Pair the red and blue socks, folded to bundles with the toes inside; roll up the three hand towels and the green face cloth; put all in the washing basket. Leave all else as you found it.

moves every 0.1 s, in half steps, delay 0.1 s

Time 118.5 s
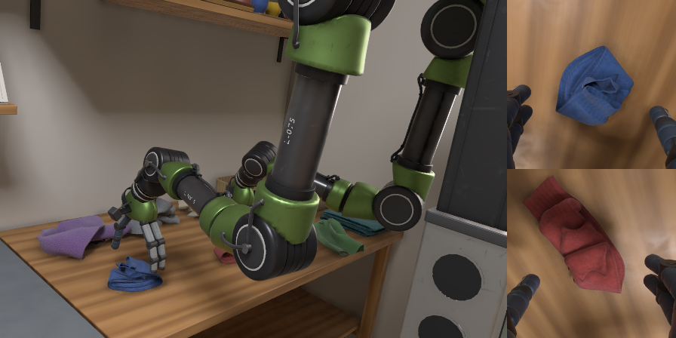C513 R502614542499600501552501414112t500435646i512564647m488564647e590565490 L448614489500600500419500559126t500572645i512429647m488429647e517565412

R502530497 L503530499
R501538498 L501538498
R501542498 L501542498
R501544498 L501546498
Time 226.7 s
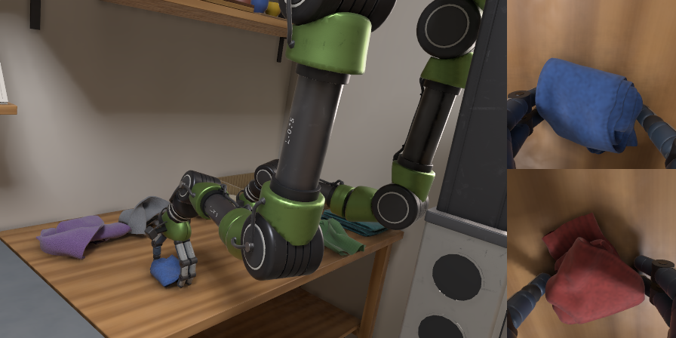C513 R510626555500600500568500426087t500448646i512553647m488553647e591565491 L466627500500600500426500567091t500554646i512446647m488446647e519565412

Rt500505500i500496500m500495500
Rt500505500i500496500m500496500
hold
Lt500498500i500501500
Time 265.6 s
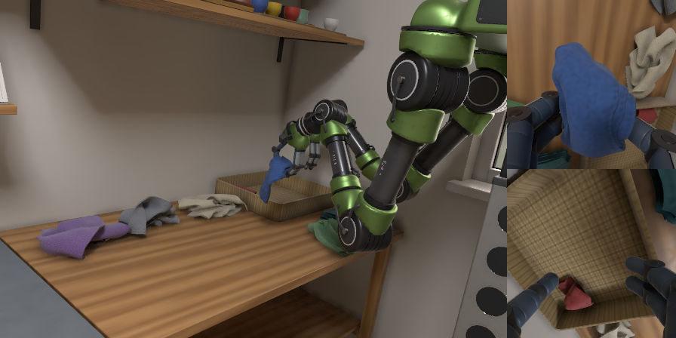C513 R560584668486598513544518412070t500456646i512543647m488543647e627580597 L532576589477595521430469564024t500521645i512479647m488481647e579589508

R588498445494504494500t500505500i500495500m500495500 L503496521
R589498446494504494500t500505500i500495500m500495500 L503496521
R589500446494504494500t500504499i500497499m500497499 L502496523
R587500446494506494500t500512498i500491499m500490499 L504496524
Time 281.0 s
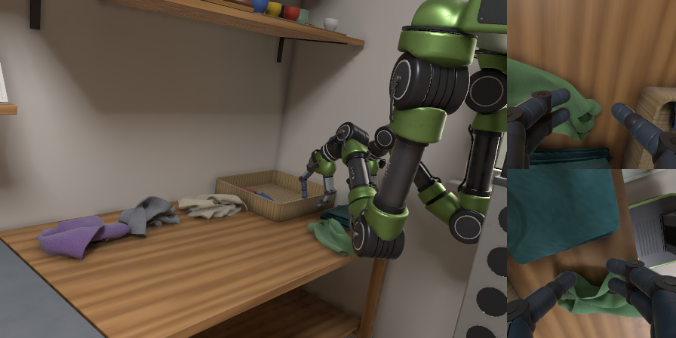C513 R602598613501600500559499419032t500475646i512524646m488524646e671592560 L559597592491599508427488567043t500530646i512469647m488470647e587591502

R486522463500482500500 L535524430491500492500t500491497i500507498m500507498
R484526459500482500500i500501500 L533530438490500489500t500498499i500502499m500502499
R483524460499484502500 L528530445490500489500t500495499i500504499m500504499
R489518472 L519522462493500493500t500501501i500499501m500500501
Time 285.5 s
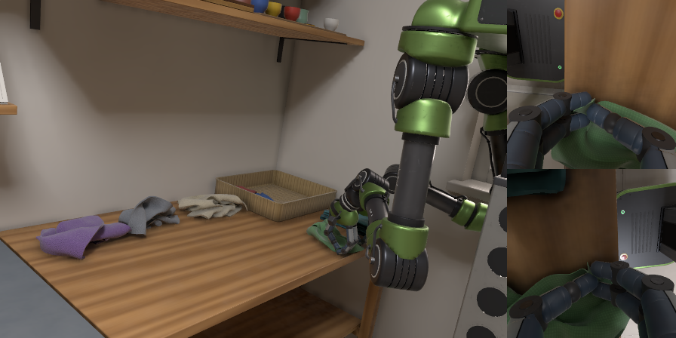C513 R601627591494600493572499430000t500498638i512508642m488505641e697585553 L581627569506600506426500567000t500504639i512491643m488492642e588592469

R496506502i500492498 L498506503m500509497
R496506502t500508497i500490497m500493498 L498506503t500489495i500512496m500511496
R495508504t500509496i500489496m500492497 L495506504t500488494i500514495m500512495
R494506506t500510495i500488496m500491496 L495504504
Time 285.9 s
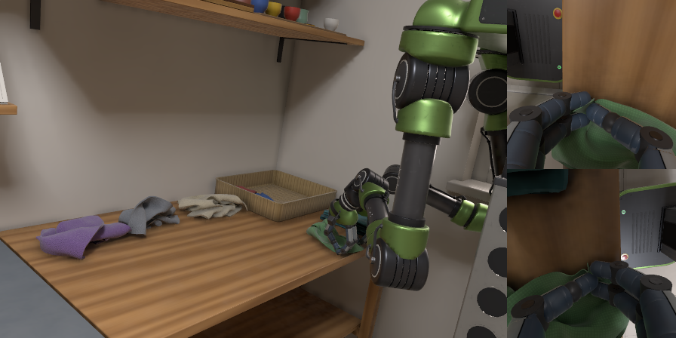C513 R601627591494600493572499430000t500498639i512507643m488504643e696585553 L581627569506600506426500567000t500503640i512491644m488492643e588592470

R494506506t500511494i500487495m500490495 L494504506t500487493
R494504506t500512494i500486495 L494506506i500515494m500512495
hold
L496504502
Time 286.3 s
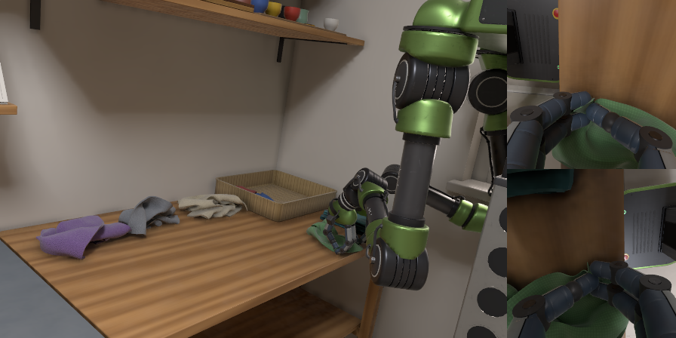C513 R600627592494600493572499430000t500499639i512507643m488503642e695586553 L580627570506600506426500567000t500503640i512491644m488493644e588592471

Rm500490495
Ri500486494 Lm500513494
Rt500512493
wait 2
R493484507505500503500 L491482504504498505500
R489462514507500507500 L483460508506498509500
R485442519511500509500i500486494 L476442511509498513500
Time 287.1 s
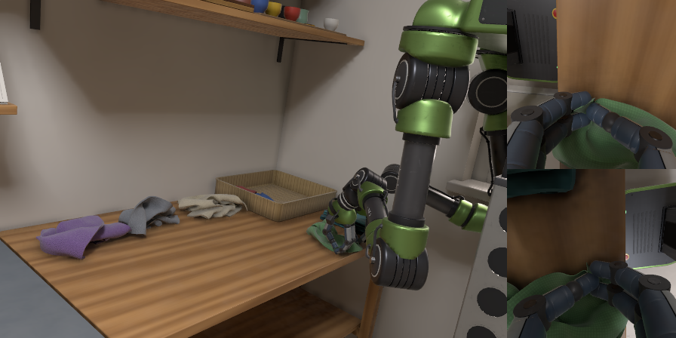C513 R600627592494600494572500430000t500499640i512507643m488503642e695586554 L579627570505600507426499567000t500504640i512491644m488493644e588592471

R487434520513500509500 L476436511507498514500t500486492
R486432522515500510500i500486494 L475434510507498514500i500515493
R482434521515500510500 L473434509507498514500
R474434519514502511500 L464434508509498515500
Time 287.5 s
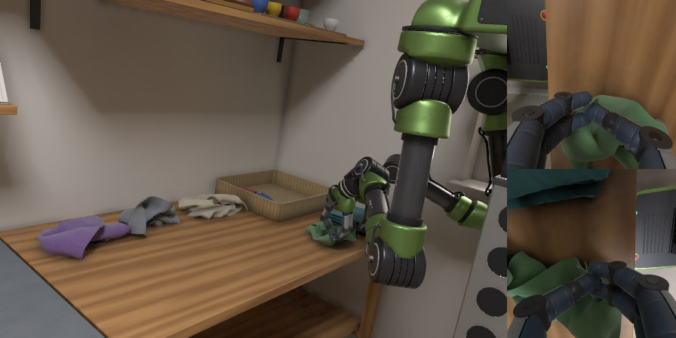C513 R597616596489599501571509431000t500499640i512506644m488503642e693587554 L575616572497599511425491566000t500504640i512492644m488493644e588592473

R466434516514502511500t500513493m500489495 L457434508509498515500
R460434515514500511500 L451434506511496516500
R455434514514500511500 L448434507512496515500
R453432515516500512500i500485493 L446434506512496515500
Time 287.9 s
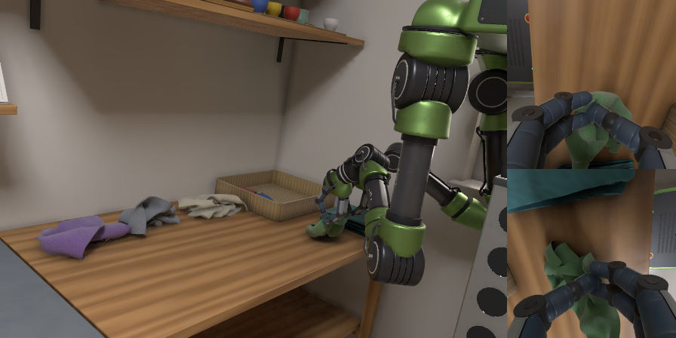C513 R591605600482598510570520431000t500499640i512506644m488503643e688589557 L568605574488598517426480564000t500504640i512492644m488493644e589592476

R453432515516500512500 L446432506512496515500
R454432516516500512500 L446432506513496518500
R454434516516502512500 L446434506513496518500
R454434513516502512500m500489495 L446434506511496516500
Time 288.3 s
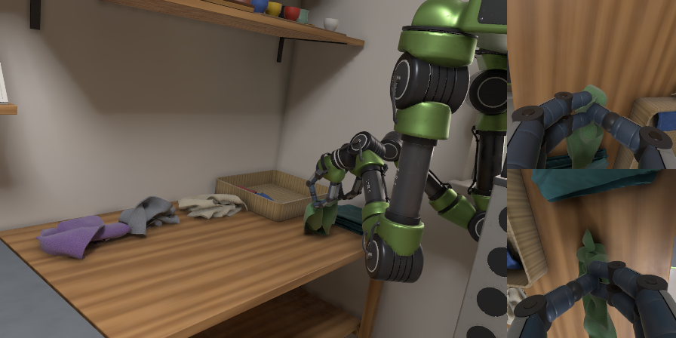C513 R583593603475595519568531434000t500499640i512506644m488503643e679591561 L558593575480595523426469560000t500504640i512492644m488493644e589592480

R454434513516500512500 L446434506511496516500
R452434512515500514500 L446434506511494516500
R450438511513500513500t500514492 L445438505512494515500
R447446509512500510500m500489494 L440446502511496512500
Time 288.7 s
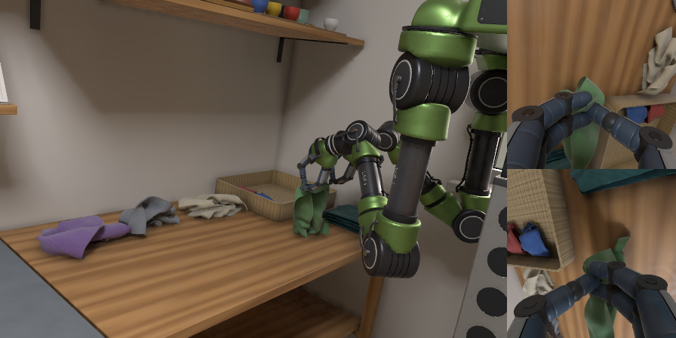C513 R574582606468591527565542437000t500499640i512506644m488503643e669592564 L548582577470591529428458556000t500504640i512492644m488493644e588593485

R442452506509500508500 L435452498510496511500
R437458502507500507500 L432458495507496507500
R435462498506500506500m500488494 L431462494507496507500
R433464497506500506500 L429464495507498504500
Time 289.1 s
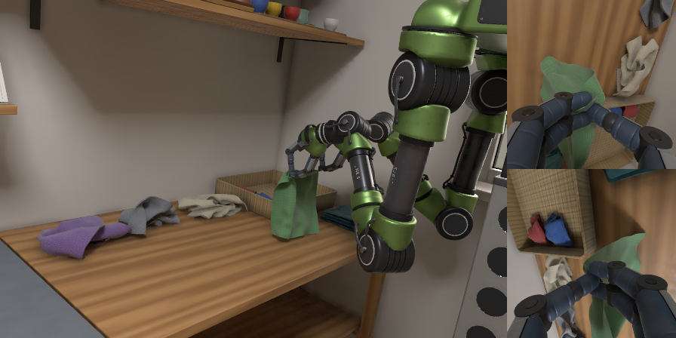C513 R566574607464588532563548439000t500499640i512506644m488503643e657592567 L539574578464587533430452552000t500504640i512492644m488493644e587592490

R433464497506500506500 L429466495506498506500
R433464497505500508500 L429464495507498507500
R433464500505500508500 L429464492507496507500
R435464498506500509500 L429464492508496505500
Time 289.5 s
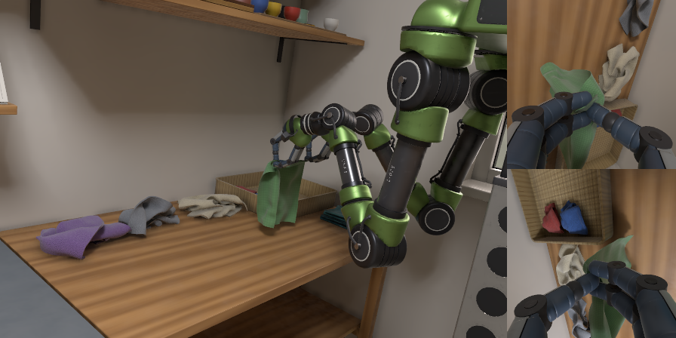C513 R552567607461585535561553441000t500499640i512506644m488502643e644591568 L524567577461585536431447549000t500504640i512492644m488494644e584592495

R439466499 L433466493507496504500
R458476499504500505500 L454476494
hold
L495496497501500503500
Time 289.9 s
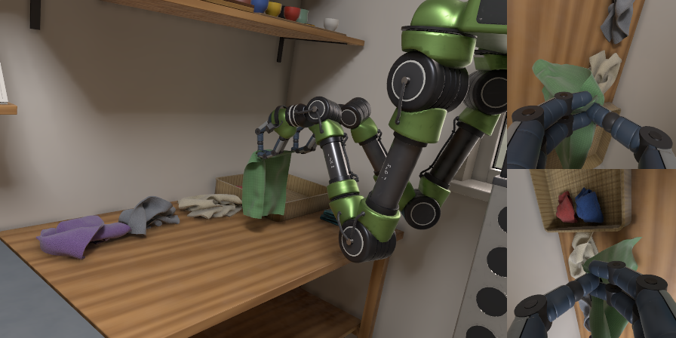C513 R541562607458582538559557442000t500499640i512506644m488502643e634588569 L513562576458582539431444545000t500504640i512492644m488494644e579591499

R503498499 L503498499
L503498499
hold
hold
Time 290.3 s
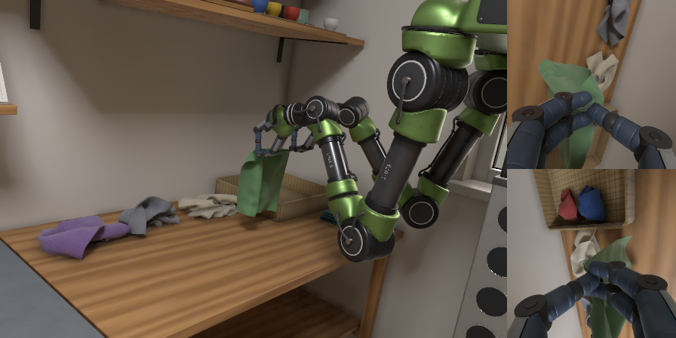C513 R540561607457582538558557443000t500499640i512506644m488502643e633588569 L512561576458582539431443545000t500504640i512492644m488494644e579591499

hold
hold
hold
hold
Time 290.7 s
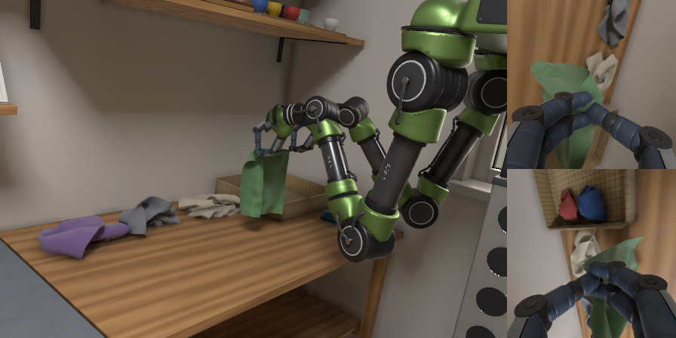C513 R540561607457582538559557443000t500499640i512506644m488502643e633588569 L512561576457582539431443545000t500504640i512492644m488494644e579591499

hold
hold
hold
hold
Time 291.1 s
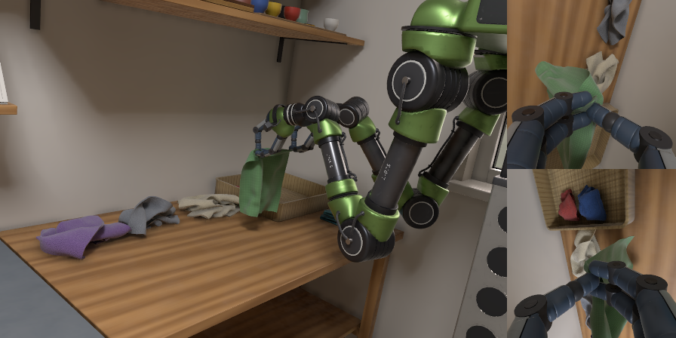C513 R540561607457582538559557443000t500499640i512506644m488502643e634588569 L512561576457582539431443545000t500504640i512492644m488494644e579591499

hold
hold
hold
R484512514499500497500 L484510514498500499500
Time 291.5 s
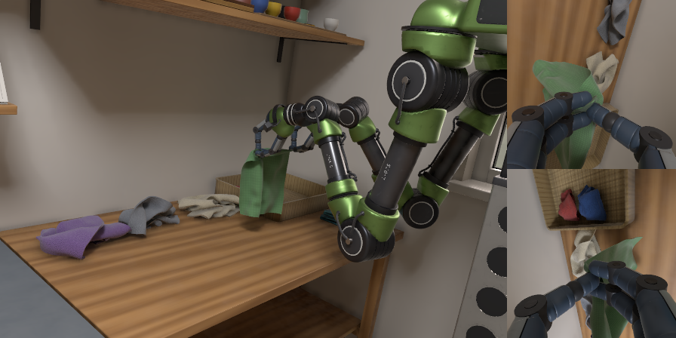C513 R540561607457582538559557443000t500499640i512506644m488502643e634588569 L512561576457582539431443545000t500504640i512492644m488494644e579591499

R467524526 L468522527498498496500
R455532537499498494500 L456532539498498496500
R451534540499498494500 L451534543498498496500
R453534536498498496500 L456536539496498495500
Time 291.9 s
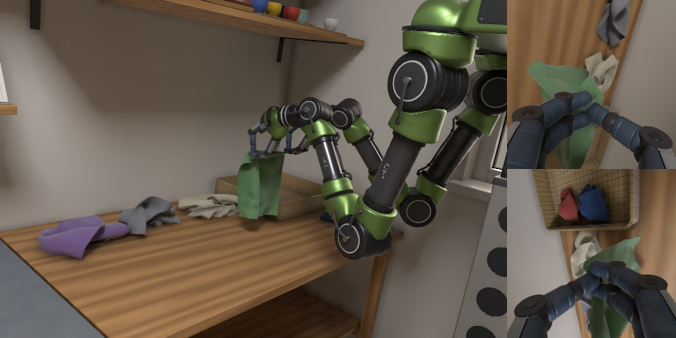C513 R537564610458583538559556442000t500499640i512506644m488502643e631587570 L509564579458583538430444545000t500504640i512492644m488494644e576590502

R460536529498500496500 L462536533
R474540519496500495500 L477542521496500495500
R490546508494500494500 L489546510494500494500
R502552497493500493500 L504550498493500493500
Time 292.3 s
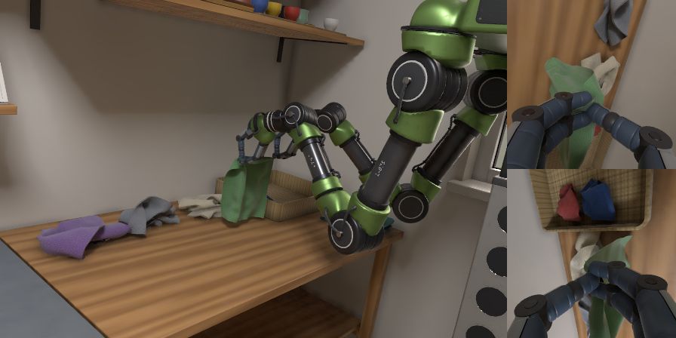C513 R528571617461585536562553442000t500499640i512506644m488502643e628586573 L500571586461585535428448546000t500504640i512492644m488494644e574589505

R513554487493500493500 L515552488493500493500
R526554478494500491500 L526552478493500493500
R534552469493500493500 L535554470493502493500
R543552463493500493500 L541552465493502493500
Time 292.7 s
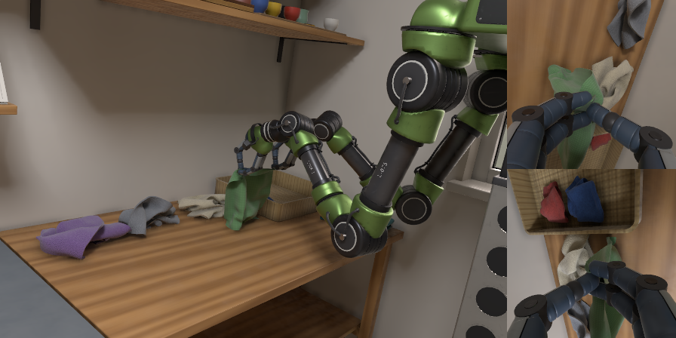C513 R529581615465588532564547440000t500499640i512506644m488502643e631587572 L502581585465588531426453548000t500504640i512492644m488494644e576590502

R545552460493500493500 L545552460493502493500
R547554459494500494500 L547552456493502493500
R547554459494500494500 L549554457493502493500
R549554457493500493500 L549554457493502493500
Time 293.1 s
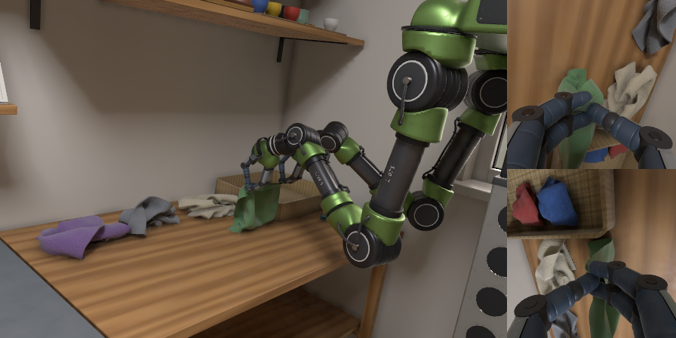C513 R537590609469591528566542438000t500499640i512506644m488502643e640590569 L509590578469591528425458551000t500504640i512492644m488494644e582592493

R549552457494500491500 L549554457493502493500
R549552457494500491500 L549552457494502494500
R549550457494500494500 L549552457494502494500
R549550457494500494500 L549550457493502493500
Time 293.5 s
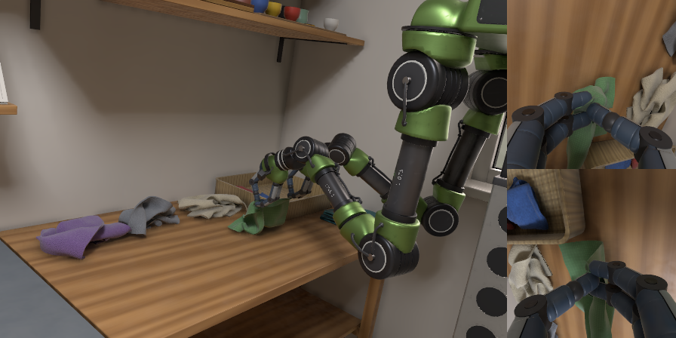C513 R545600601473593525568537436000t500499640i512506644m488502643e649592567 L517599571473593525424463553000t500504640i512492644m488494644e589593483

R549548457493500493500 L547548456493502493500
R549548457493500493500 L549546457494504494500
R549546457493500493500 L549546457493504496500
R549546457494500494500 L550546456492504495500
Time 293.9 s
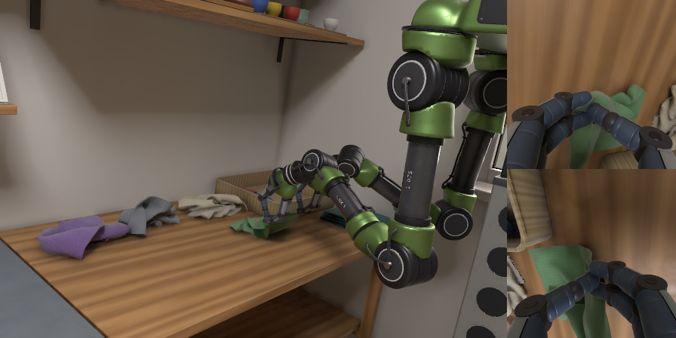C513 R553608594477595522569532435000t500499640i512506644m488502643e659592566 L525608563477595521423468556000t500504640i512492644m488494644e595592473

R549544457494500494500 L550546456493502493500
R549544457495500492500 L549544457494502494500
R549542457495500492500 L549542457494502494500
R546536458494500494500i500485493 L546536458494502494500
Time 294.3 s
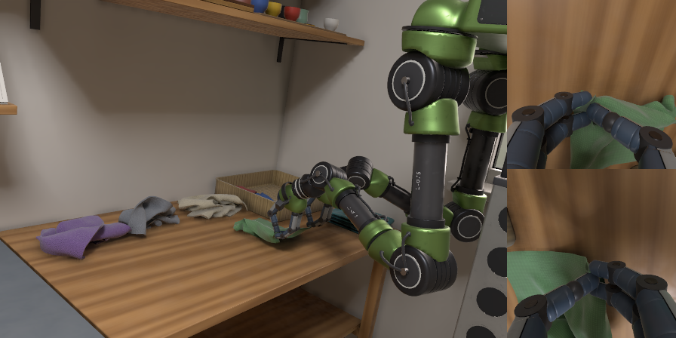C513 R561616586480596519570527434000t500499640i512506644m488502643e667592566 L534616556480596518423473558000t500504640i512492644m488494644e600590464

R546532461494500494500 L546530458
R545526460 L545526460496500495500
R543522463496500495500 L541522462496500495500
R531514474 L528514475
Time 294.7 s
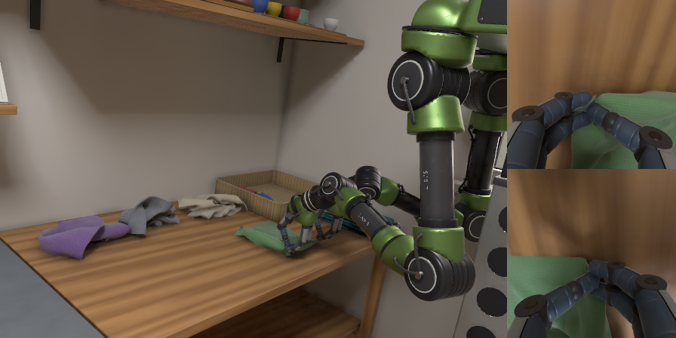C513 R569623579483597516571523433000t500499640i512506644m488502643e675592567 L542622549483597515423477560000t500504640i512492644m488494644e604587454

L516508486
R505502496
hold
hold
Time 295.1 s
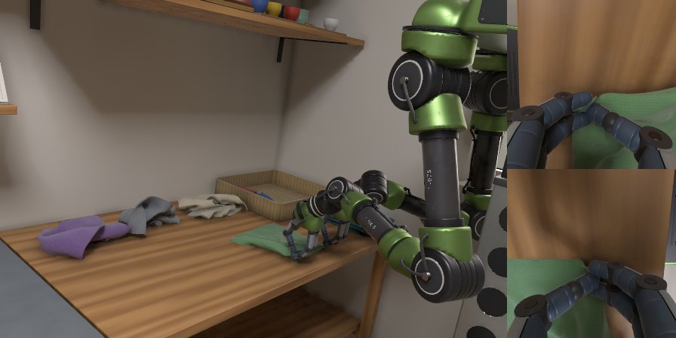C513 R573624576485598515571521433000t500499640i512506644m488502643e677591568 L545624545485598514423479560000t500504640i512492644m488494644e605585450

hold
L501498498498500499500t500487494i500513494m500511495
L501498498497500498500t500489495i500512495m500510496
L504498498t500493498i500508497m500506498
L504498498496500495500t500504502i500499500m500498501
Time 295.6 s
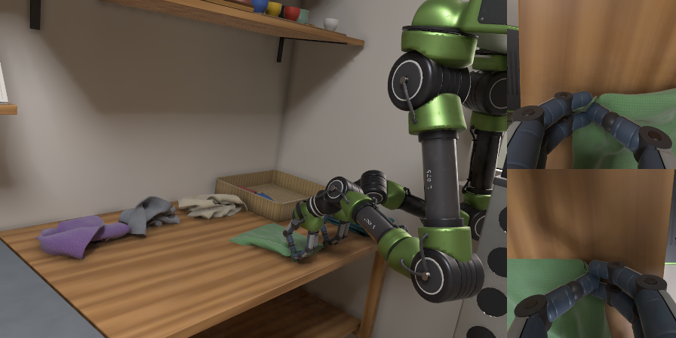C513 R573624576485598515571521433000t500499640i512506644m488502643e677591568 L545624545485598513423480560000t500504641i512492645m488493644e605585451

L505498496496502495500t500512504i500494501m500492502
L502498497496502495500t500514504i500492502m500491502
L503498495495500497500t500513503i500491502m500490502
L502498497495500497500t500507501m500494501
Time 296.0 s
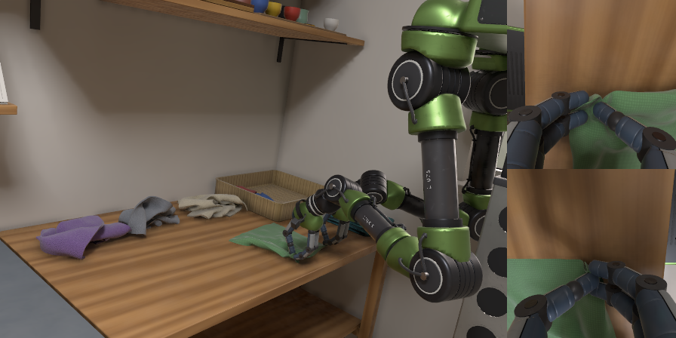C513 R573624576485598515571521433000t500499640i512506644m488502643e677591568 L546624545488599511423484561008t500513644i512487646m488488646e605586452

L502498497496500495500t500505500i500495500m500495500
L502498497t500504500i500496500m500496500
L503498495496500495500t500504500i500496500m500495500
L504494498496500495500
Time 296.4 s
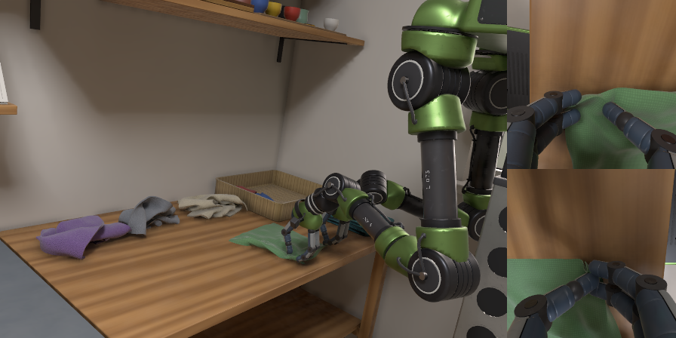C513 R573624576485598515571521433000t500499640i512506644m488502643e677591568 L546624544490599509422487561023t500521645i512480647m488481647e604586453

L501486498493496493500m500498500
L498476499492492490500
L496470500489490488500
L492466502489488488500
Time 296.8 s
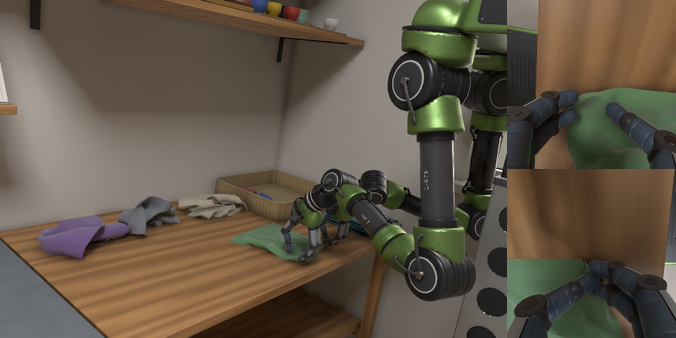C513 R573624576485598515571521433000t500499640i512506644m488502643e677591568 L547623544493600506421491561029t500524645i512478647m488478647e603587456

L487464506492478490500
L479462508496468495500
L473460509498460499500
L470460509500458500500
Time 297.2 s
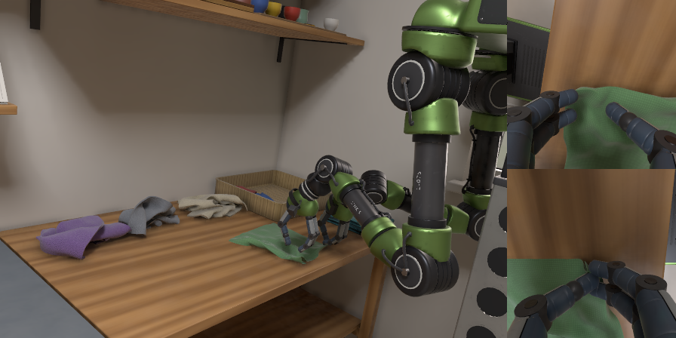C513 R573624576485598515571521433000t500499640i512506644m488502643e677591568 L545617544500600500415500553029t500524645i512478647m488478647e599590465

L469460511500458500500
L470464509500460500500
L480474506499472502500
L491486504
